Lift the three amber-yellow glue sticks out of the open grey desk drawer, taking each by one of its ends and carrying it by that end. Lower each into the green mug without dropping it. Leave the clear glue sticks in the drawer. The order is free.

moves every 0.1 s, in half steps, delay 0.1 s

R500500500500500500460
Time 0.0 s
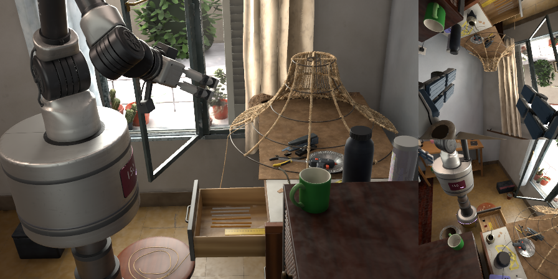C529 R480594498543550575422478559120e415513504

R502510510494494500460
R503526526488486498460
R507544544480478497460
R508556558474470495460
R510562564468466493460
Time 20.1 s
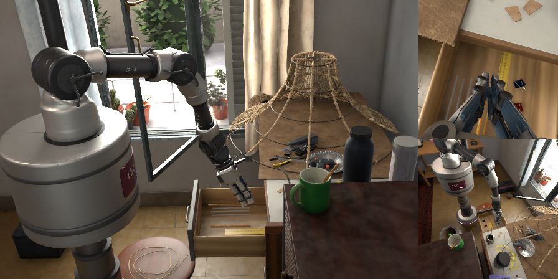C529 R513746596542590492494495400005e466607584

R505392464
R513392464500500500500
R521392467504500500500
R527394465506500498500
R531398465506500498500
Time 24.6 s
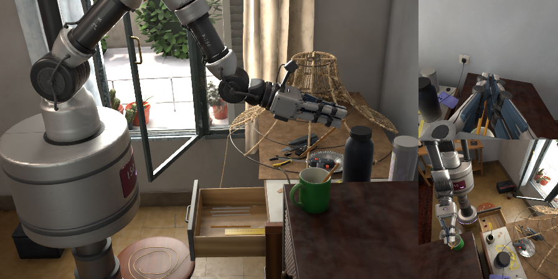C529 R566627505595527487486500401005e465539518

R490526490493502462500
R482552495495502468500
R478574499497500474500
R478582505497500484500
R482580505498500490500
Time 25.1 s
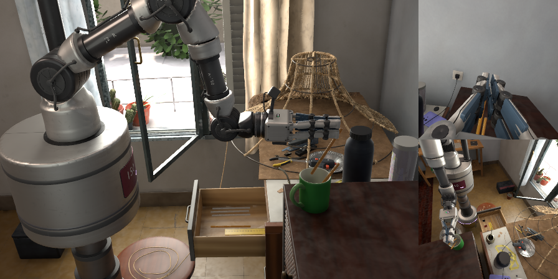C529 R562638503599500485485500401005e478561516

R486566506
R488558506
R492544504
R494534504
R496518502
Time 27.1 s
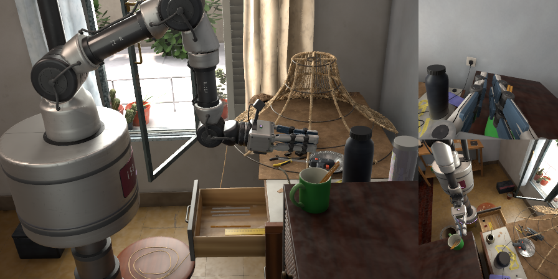C529 R552651522598521493492504400012e477556527

R469518603511486538500
R465526599511486538500
R463532595511486538500
R461538589511488536500
R461542585511488536500
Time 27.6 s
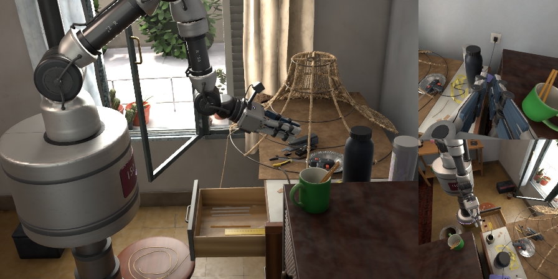C529 R542657547585552507501512401012e469544539

R461550583509488538500
R463558577509488540500
R464566573507488540500
R464574567505490540500
R462586565503490540500
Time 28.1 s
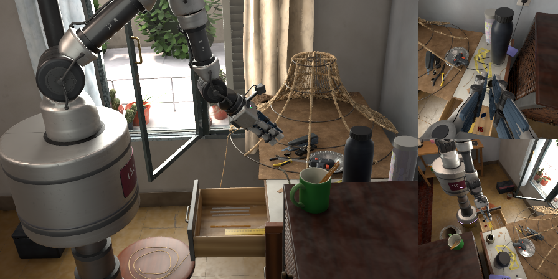C529 R533673566562576518505519402012e468546548

R462594559503494538500
R462600553501496536500
R464604545497496534500
R465608541493498530500
R467608535491500526500
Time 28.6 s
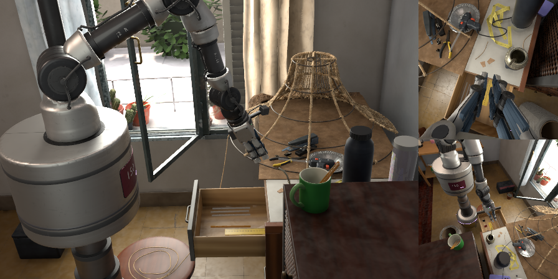C529 R523699579535592518502518402012e474562557

R469604533491500522500
R477580523491500516500
R486550514494500508500
R492532508496500504500
R492530506498500504500
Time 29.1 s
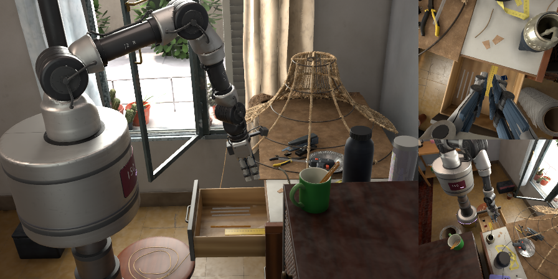C529 R518717584523597511500511401012e477578565

R492532508496500504500
R494532508496500504500
R492538508494500502500
R490562512488502502500
R489588518482504499500
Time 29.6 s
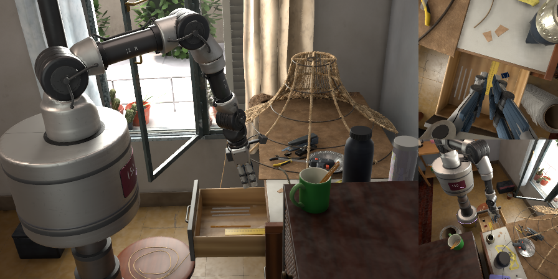C529 R516727586520598506500506400012e476588569

R491604520480504495500
R497608520480504491500
R503600516482504485500
R505590516487504484500
R506574512490504486500
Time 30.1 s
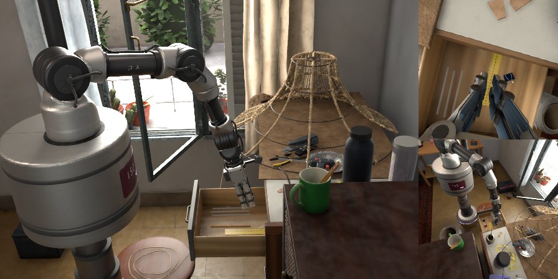C529 R515753590527596489496490401012e469617577

R502560508494502490500
R502536504
R500516502
R502502502500500498500
hold
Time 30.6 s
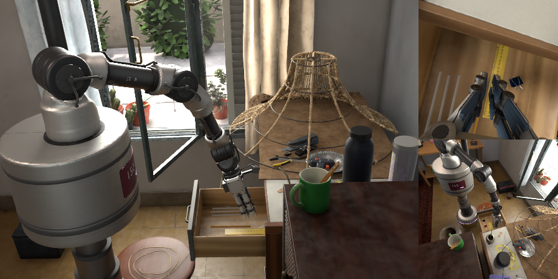C529 R515761591532594486494488401012e465628578

hold
hold
R502522500500502500500
R504544498
R500550496
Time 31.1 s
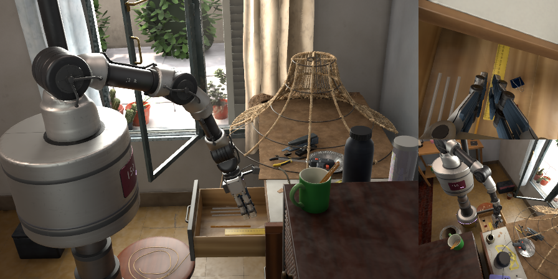C529 R516765591532594486493487401012e463633576

R502538496
R500526498
R500518498
R500510498
hold
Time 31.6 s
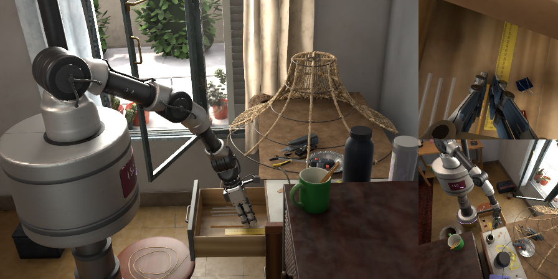C529 R516771591532594486493488401012e459642573

hold
R500504500500500500488
hold
hold
hold
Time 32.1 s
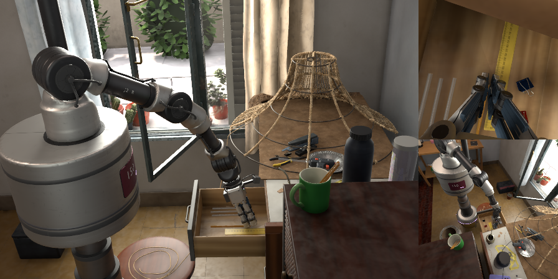C529 R516772591532594486493488401006e459642573

hold
hold
hold
hold
R500490498
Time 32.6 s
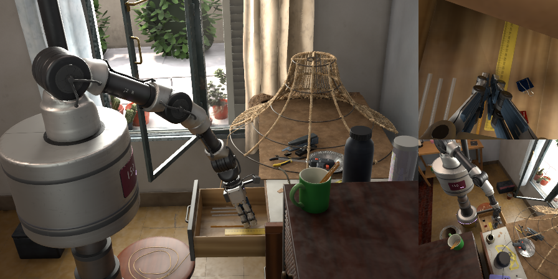C529 R516772591532594486493488401005e459643573

R500466498500500502500
R498436496502502508500
R492414492504502514500
R487400484505502518500
R487388478505502518500
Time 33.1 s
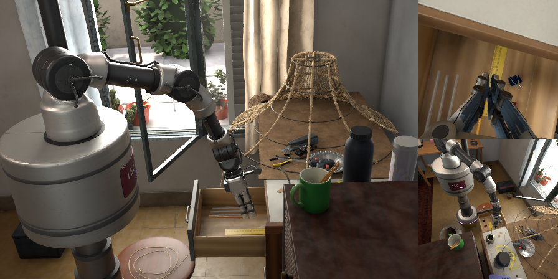C529 R515756589525596488493490401005e469620576

R491384476505502516500
R497384474506502512500
R503382474506502510500
R511382474506502506500
R519384475
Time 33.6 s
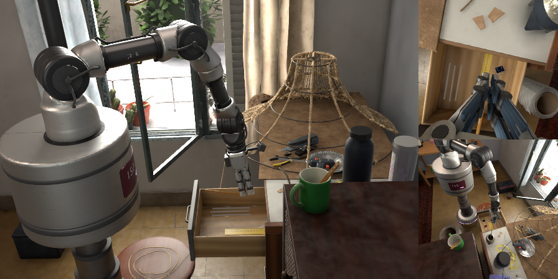C529 R515726583516599494493495400005e475588571

R523386473502500500500
R529388473
R531390471500502498500
R537388467500502496500
R537392465500500494500
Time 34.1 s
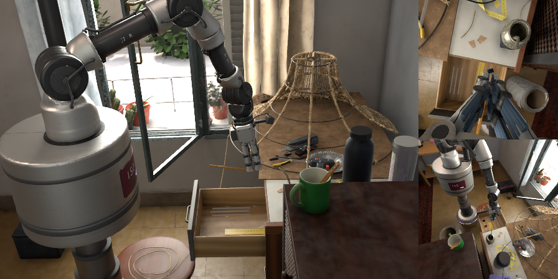C529 R522698576517598495492496400005e473564562

R541392459500500494500
R541398455498500494500
R544404447500500494500
R546410441500500492500
R548416432500500492500
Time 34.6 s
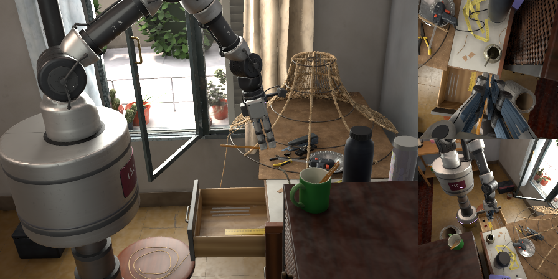C529 R533672564523597496492497400005e468547551

R549426424500500490500
R553434414502500490500
R551446408502498490500
R551454404500498488500
R549460402500500488500
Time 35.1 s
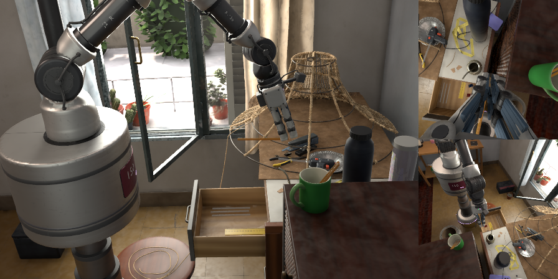C529 R546657543532595498493500400005e465540537

R547464404500500488500
R543468409498500490500
R535474417498500492500
R530478429498500492500
R520486451
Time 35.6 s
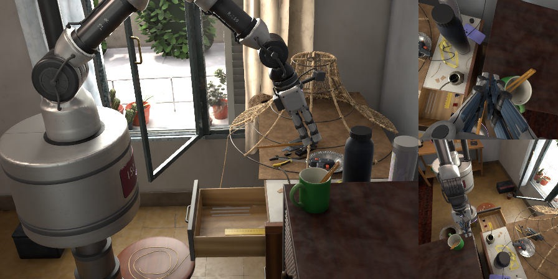C529 R556649521539592498493500400005e466539525

R511492474
hold
hold
hold
hold
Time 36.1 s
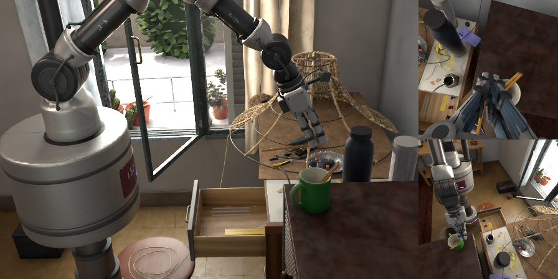C529 R557648517540592497493500400005e466540523

R508486492498500490500
R517472485499502478500
R521460477499504470500
R523456475497504466500
R525454473495504462500
R521456475495504462500
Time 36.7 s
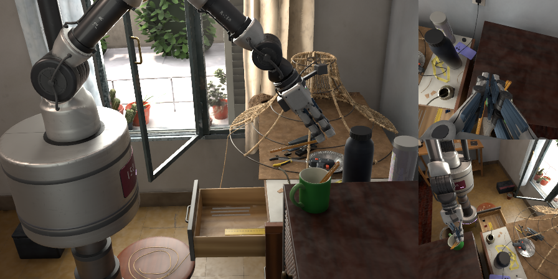C529 R562640513559580495491500400005e461534522

R519456475495504462500
R515460472495504462500
R513464474495504462500
R511470476495504462500
R509476478495504462500
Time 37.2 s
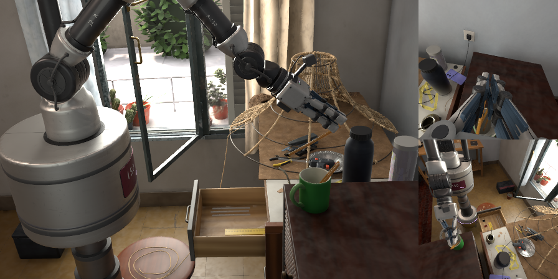C529 R566630506582556490488500401005e459533520

R505486480495504462500
R499500482495504462500
R493518484493504462500
R482548489495502466500
R476574495495502474500
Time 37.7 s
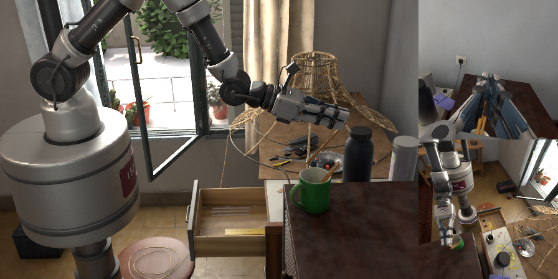C529 R566629502596525485484500401005e467542517

R474586499497500482500
R478582501498500490500
R482568501
R484558503
R488546502500500500500
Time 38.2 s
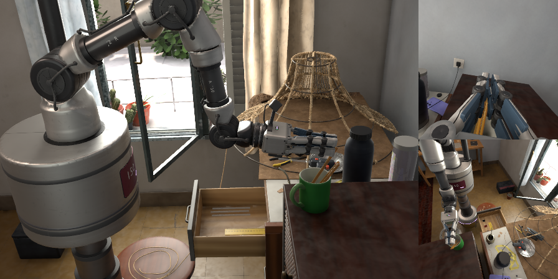C529 R560648502598514484484500401005e478560515

R492534502
R496520500
hold
hold
hold
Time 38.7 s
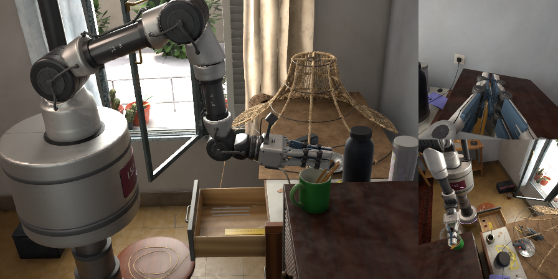C529 R558654502598514484484500401005e480564515

R502500500500500500510
hold
hold
hold
hold
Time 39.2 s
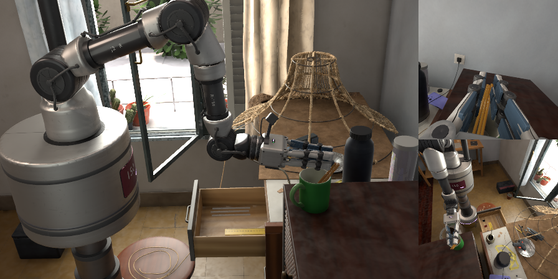C529 R559654502598514484484500401016e480564515

hold
R488490502500500502540
R470472505502500508540
R454456508502500514540
R442446510503500522540
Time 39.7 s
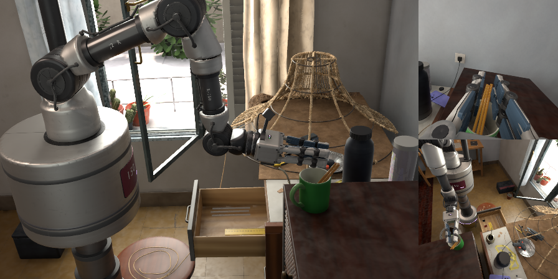C529 R553649503597519485484500401028e476556515

R438446510505500528500
R438448510505500532500
R442458510505500532500
R452464508505500530500
R460470507505500526500
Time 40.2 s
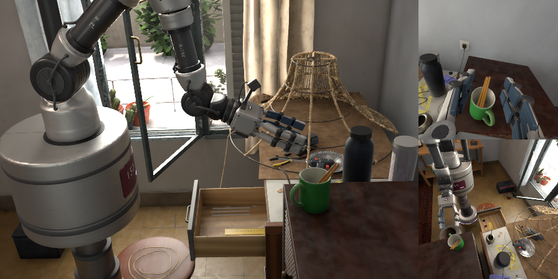C529 R539637505589544486484500401060e457531518

R466476505503500522500
R476484503503500516500
R488492504
R498498500500500504500
R502500500
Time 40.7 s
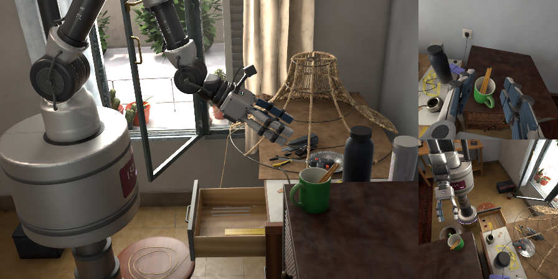C529 R533634506583554487484500401060e447523520

R502500500
hold
hold
hold
hold
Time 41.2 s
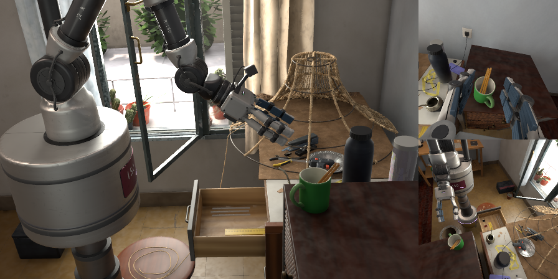C529 R534634506583555487484500401060e447523520

hold
hold
hold
hold
hold
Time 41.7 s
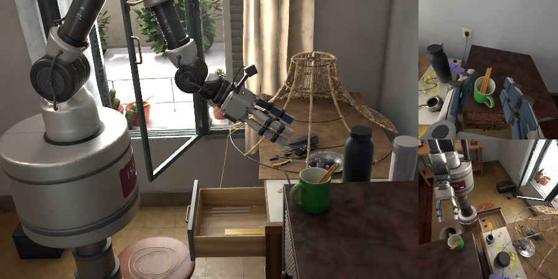C529 R534634506583555487484500401060e447523520

done
